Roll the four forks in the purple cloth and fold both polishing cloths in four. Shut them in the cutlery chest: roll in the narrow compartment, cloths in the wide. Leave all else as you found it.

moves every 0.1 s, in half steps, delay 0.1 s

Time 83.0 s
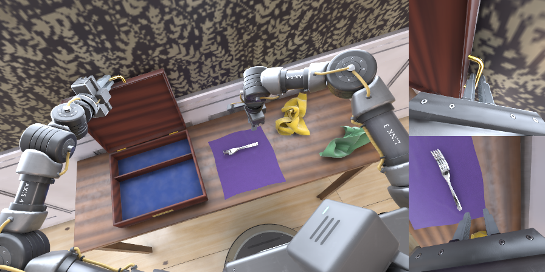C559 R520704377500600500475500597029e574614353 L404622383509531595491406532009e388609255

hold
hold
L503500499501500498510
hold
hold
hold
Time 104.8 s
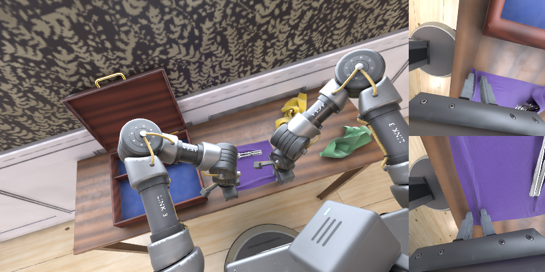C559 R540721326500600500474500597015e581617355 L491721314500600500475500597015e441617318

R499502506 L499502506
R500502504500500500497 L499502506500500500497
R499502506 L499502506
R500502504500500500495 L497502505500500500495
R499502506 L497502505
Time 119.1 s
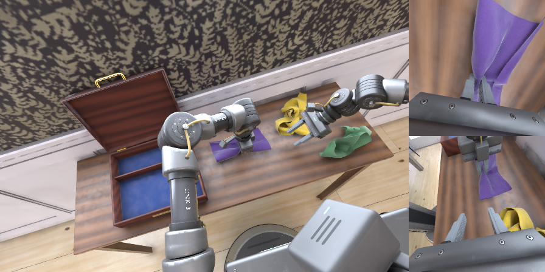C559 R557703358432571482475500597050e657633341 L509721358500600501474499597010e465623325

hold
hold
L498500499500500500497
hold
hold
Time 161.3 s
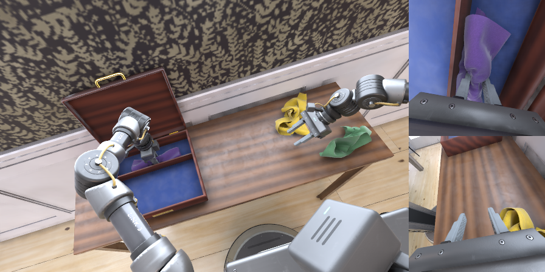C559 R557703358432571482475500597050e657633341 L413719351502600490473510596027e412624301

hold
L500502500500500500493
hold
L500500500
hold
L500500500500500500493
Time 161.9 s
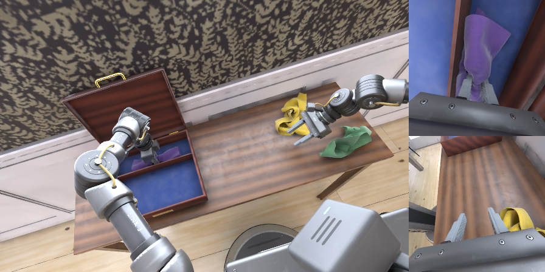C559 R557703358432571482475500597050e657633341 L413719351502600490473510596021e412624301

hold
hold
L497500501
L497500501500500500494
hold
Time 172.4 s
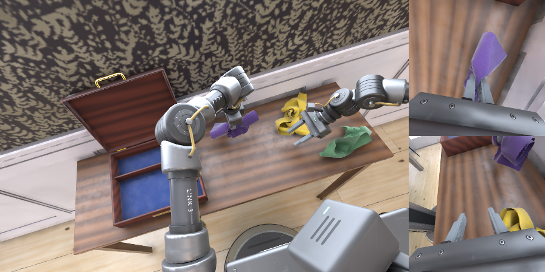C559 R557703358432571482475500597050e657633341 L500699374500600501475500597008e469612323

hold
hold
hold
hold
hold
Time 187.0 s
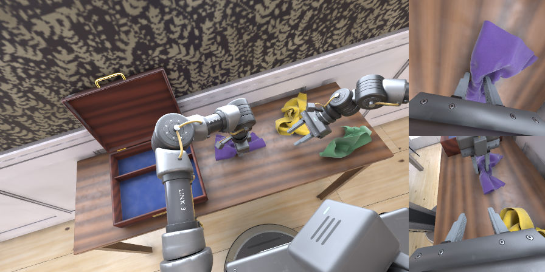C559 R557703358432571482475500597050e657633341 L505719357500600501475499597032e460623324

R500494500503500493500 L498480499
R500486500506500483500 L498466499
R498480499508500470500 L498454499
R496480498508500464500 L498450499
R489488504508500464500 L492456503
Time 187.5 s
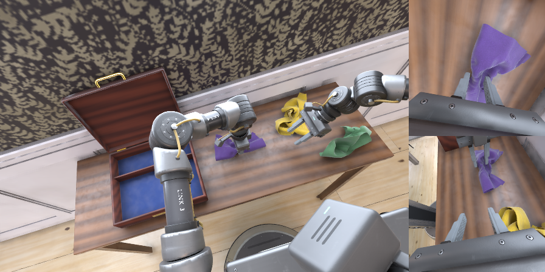C559 R557700358442580485475500597050e651625344 L505712357500600501475499597032e459617323

R480496510509500467494e415442535 L482464505
R464500516507500468500e400448538 L470470508
R449498522508500469494 L457472511
R439500526508500469500 L447476513
R434500531508500469496 L447478514500500500497e471478486
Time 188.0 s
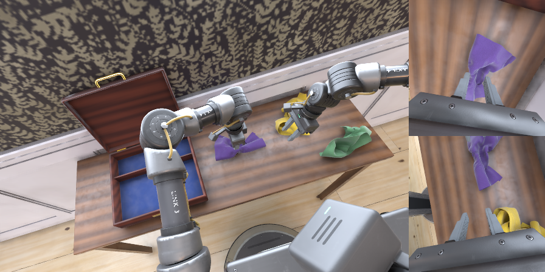C559 R549699362467594492475500597039e626613353 L498703358500600501475499597032e453612320

R436500531508500470500 L450484516500500500497
R440500533508500475497 L455490516500500500497
R445502536507500477500 L464494516
R451504538507500477500 L471498515
R457504535506500478500 L475500515
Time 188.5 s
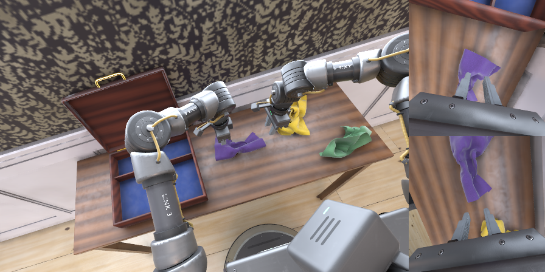C559 R533699370490599497475500597032e594608355 L487700362500600501475499597029e448610318

R466504530506500483500 L481500511
R478504518 L490498506
R494502508502500496497
R502500501500500500497
hold
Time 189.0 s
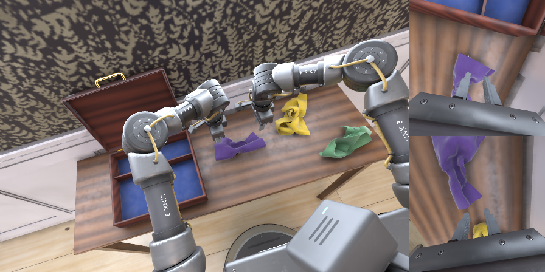C559 R528700375500600500475500597029e581609353 L484700364500600501475499597029e447610318

hold
L498500499
hold
L500500500
hold
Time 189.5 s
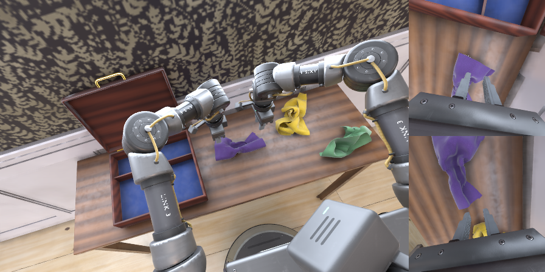C559 R528700375500600500475500597029e582609353 L484700364500600501475499597029e447610318

hold
hold
R490522497 L499522520
R481542498e472524502 L499542539
R477558498 L499558548
R479558499 L498558546
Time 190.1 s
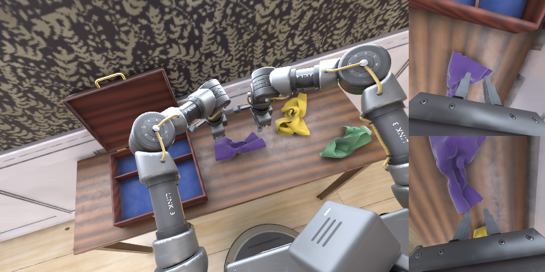C559 R525707375500600500475500597029e578613353 L483707370500600500475500597029e452616321

R484552497 L499552530
R490542497 L499542515
R495534497 L499536506
R499530497 L498530504
R500522500 L498522504
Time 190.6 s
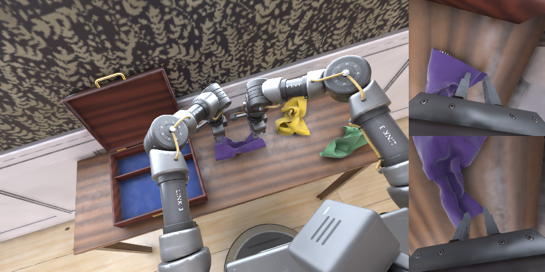C559 R522718374500600500475500597029e575621355 L483718375500600501475499597029e456624324

R500516500 L500516500
R500512500 L500510500
R500510500 L500508500
R500508500 L500508500
L500506500
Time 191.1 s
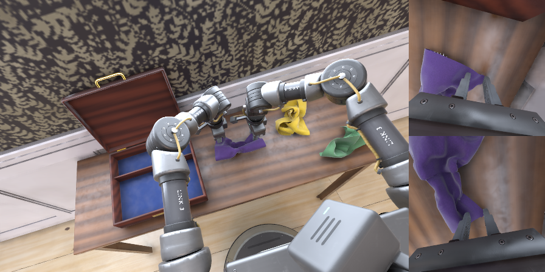C559 R522721374500600500475500597029e574623355 L483721375500600501475499597029e456626324

R500502500 L500504500
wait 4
R500502500 L500502500
hold
R500504500
hold
L500504500
hold
hold
R501504498500500500496 L501504498500500500496
R500502496500500500490 L500504496500500500490
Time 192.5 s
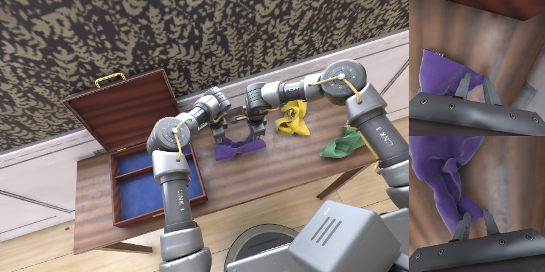C559 R522721374500600500475500597029e574623355 L483721375500600501475499597028e456627324

hold
R502502496500500500494 L500502496500500500490
R502504496
R502502496500500500495 L501504498500500500494
R503502495 L502504496
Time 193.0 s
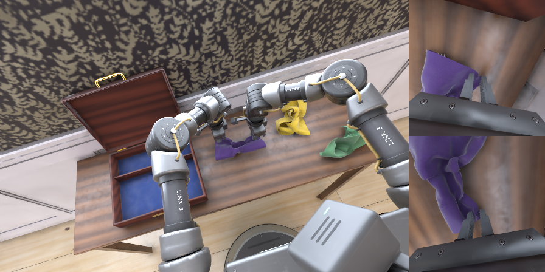C559 R522721373500600500475499597011e575623355 L483721374500600501475499597009e455627324

R502504496498500499497 L502502496500500500497
R502504496 L500502496
R502504496500500500495 L500504496500500500495
hold
R502504496 L502502496
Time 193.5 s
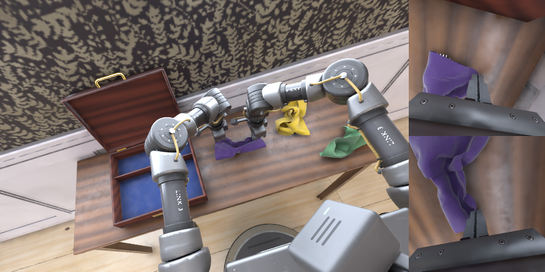C559 R523721372499600501475499597002e575623355 L483721373500600501475499597001e455626324

hold
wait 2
R501496498 L501496498
R501490498 L502490496
R500482500 L502482496
R500478500 L500476496
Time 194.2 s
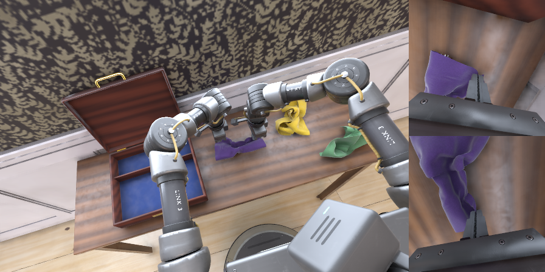C559 R523720372500600500475500597002e576622355 L484720372500600501475499597001e454625323

R504470497 L498468490e492472494
R506464496 L498464481e485466490
R507460495 L496462476e481464489
R509466495 L494466475
R506478496 L497478483
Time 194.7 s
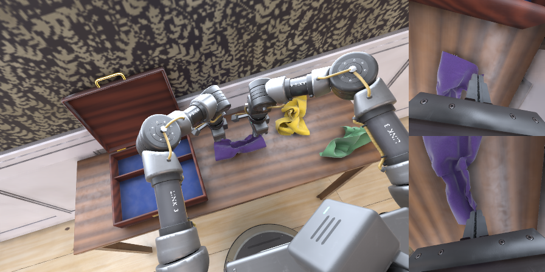C559 R524712371499600500475499597002e579616355 L483712369500600501475499597001e450617321

hold
R500500500
hold
L500500500
hold
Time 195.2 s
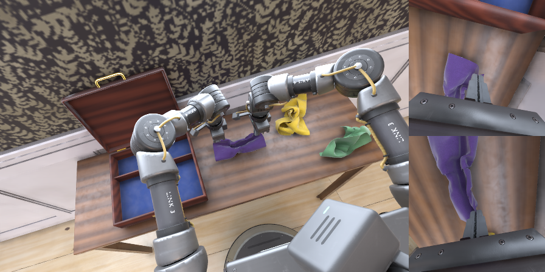C559 R525710371500600500475500597002e579615354 L483710367500600501475499597001e449617320

R501498498 L499498497
R503492493 L498490490
R508486488e508482497 L496478480
R513478482 L492468470
R515476478 L491466463
R514476476 L494470462
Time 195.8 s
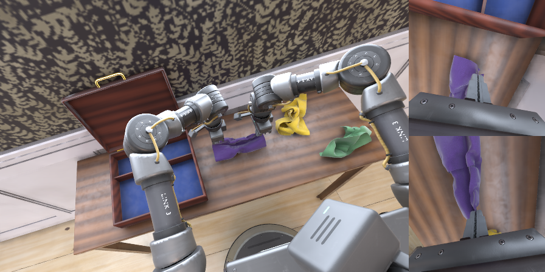C559 R527706368499600501475499597002e582611354 L482705362500600501475499597001e444612318

R514480476498500499500 L496474462
R514484476 L497480461
R513488473 L498484459
R510490469 L500488458
R511490468 L503490457
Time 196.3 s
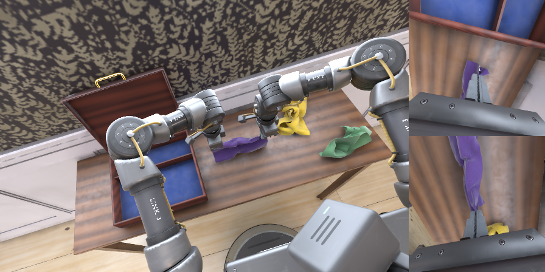C559 R530703361500600500475500597002e586608354 L481700352500600501475499597001e438608314

R511492468 L503494457
R511494468 L503496457
R510500465 L506502456
R511506463 L508508455
R509512462 L509516453e493502497
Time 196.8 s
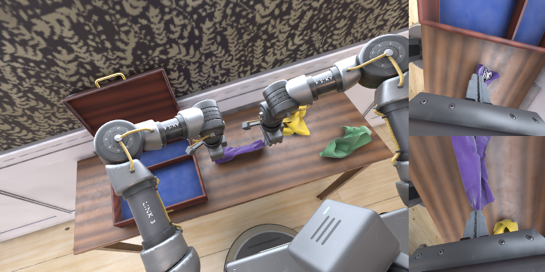C559 R533702353500600500475500597002e589607354 L482700341500600501475499597001e434608311

R508514464e500502500 L511520454
R508514469 L508520460
R508512475 L507516468
R503508484 L505510480
hold
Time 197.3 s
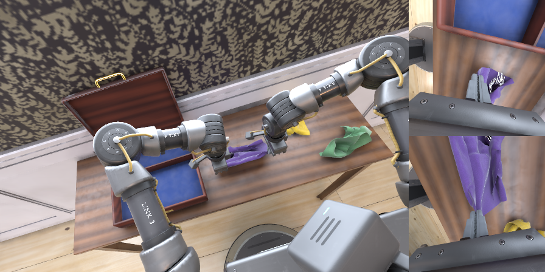C559 R535705346500600500475500597002e589608354 L484704332500600501475499597001e433609311

hold
hold
hold
hold
hold
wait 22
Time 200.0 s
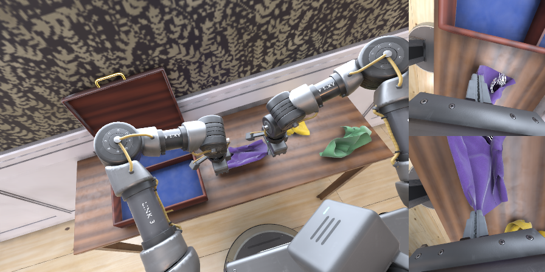C559 R535705346500600500475500597002e589608354 L485704332500600501475499597001e433609312

hold
hold
hold
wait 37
R504510487 L502512486
R507522472 L508526470
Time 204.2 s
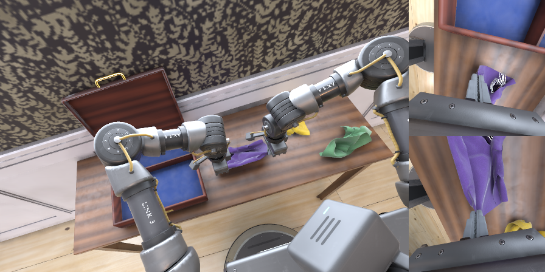C559 R535705346500600500475500597002e589609354 L485704332500600501475499597001e433610312

R508530464 L509536462
R508532464 L510538460
R509532467 L508536464
R507530472 L508532470
R507528477 L506528474
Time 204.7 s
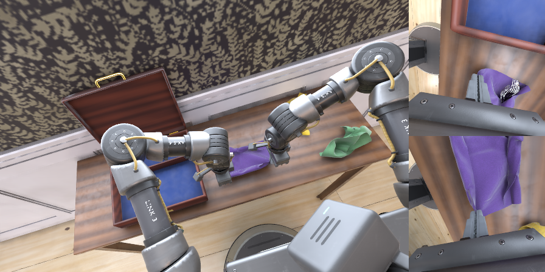C559 R537713337500600500475500597002e587615356 L487713323500600501475499597001e434617314

R505526480 L505524476
R506524483 L505522480
R505520485 L505520485
R503516488 L503516488
R502512492 L503514490
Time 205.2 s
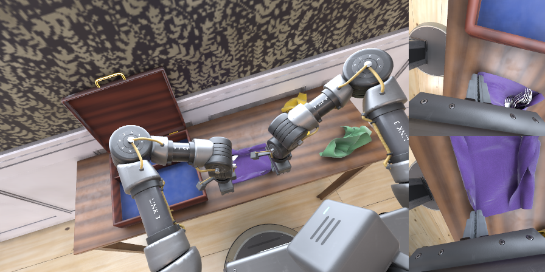C559 R538719333500600500475500597002e585620357 L488719318500600501475499597001e435621316

R501508494 L501508494
hold
hold
hold
hold
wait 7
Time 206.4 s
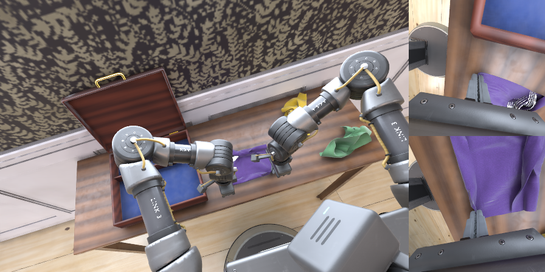C559 R538720332500600500475500597002e585620357 L488720317500600501475499597001e435622316

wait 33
R500500500500500500510 L500500500500500500510
R500500500500500500507 L500500500500500500508
hold
hold
R500498500500500500506 L500500500500500500507
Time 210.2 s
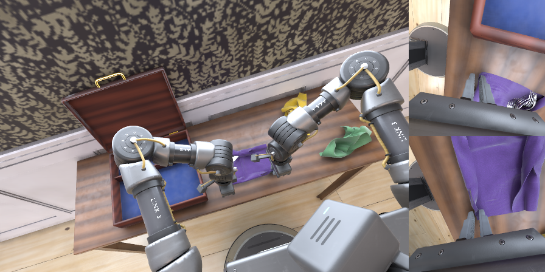C559 R538720332500600500475500597012e585620357 L488720317500600501475499597009e435622316

hold
L501498498
hold
R500500500500500500506 L500498500500500500506
R501494498 L500496500
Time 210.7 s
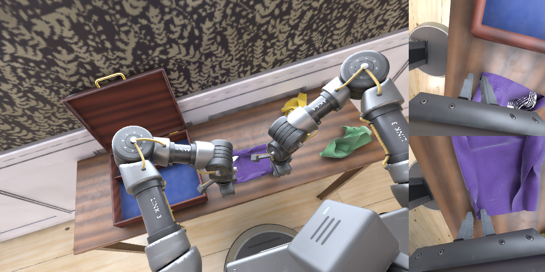C559 R538720332500600500475500597024e585620357 L488720317500600501475499597023e435622316

R502488496500500500504 L501488498500500500504
R502480496e500478496 L500480496
R502474496e501472494 L500474496
R499466502 L500466504
R498462508 L498460514e497460488
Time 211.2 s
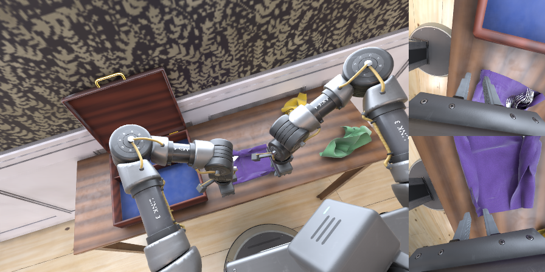C559 R538716331500600500475500597028e586615356 L488716316500600501475499597028e435618315

R495456520 L492452530
R493454528 L489450541500500500503
R491456533 L487452551
R490462535 L487458556
R490472535 L489466561
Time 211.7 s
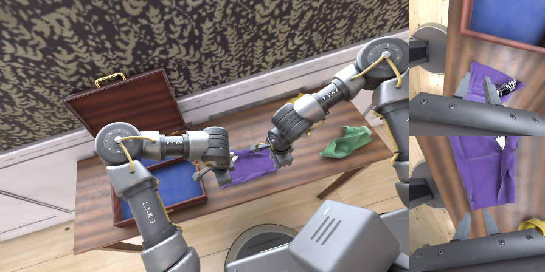C559 R537705337500600500475500597028e589607354 L486704326500600501475499597031e432609311

R491480538 L491476565
R488486539 L492482572
R485488540 L496486578e526490510
R484490539 L499486581
R485492540 L501488580
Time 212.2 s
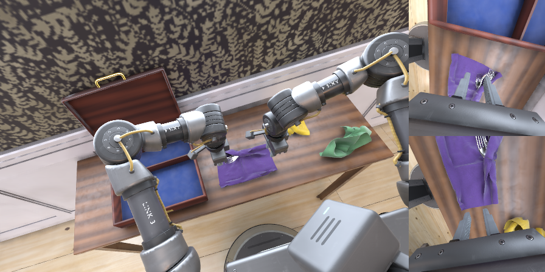C559 R533700347500600500475500597028e589605353 L484699343500600500475500597031e437606313

R488494534 L502490570
R489494528 L501492558
R491496518 L500494538
Re495492496
hold
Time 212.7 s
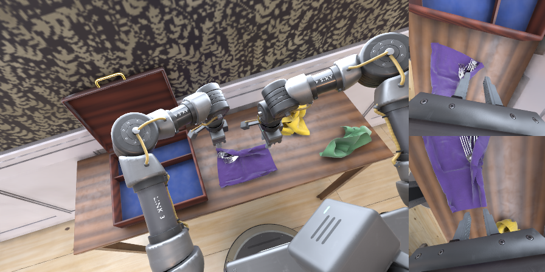C559 R531699354500600500475500597028e587605353 L484697358500600500475500597031e443607315

hold
hold
R501506498 L499508502500508500500
R500510496 L500516504500518500497
R499516493 L500522504500526500500
